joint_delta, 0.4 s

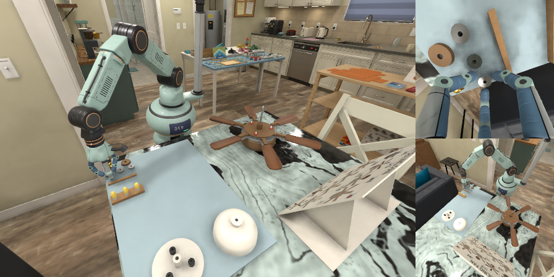R joints 50 42 85 8 47 -2, 356 -442 27, 1 0 -100, 61 -80 1, 34, tips 0 -25 147, 21 12 147, -22 13 146. Torso joints 282. Base. Camera 1032 -368 574, -71 42 -57, 51 86 0

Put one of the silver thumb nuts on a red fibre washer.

R500503502501495499490t500505500i495497500m506496500 B500500500
